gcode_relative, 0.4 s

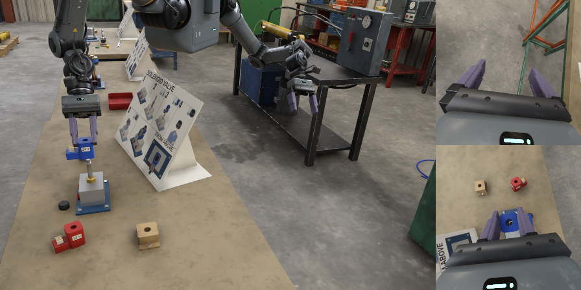R 43 -633 191, 44 -50 -75, -75 -66 0, 38. L 487 79 129, 39 -57 -73, -68 -71 19, 94. Base. Camera 688 -1261 619, -34 82 -45, 91 41 5

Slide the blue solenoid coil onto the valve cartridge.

T1 G91 G1 X-0.3 Y1.1 Z-8.6 A0.0 B0.0 C0.0 S0.0
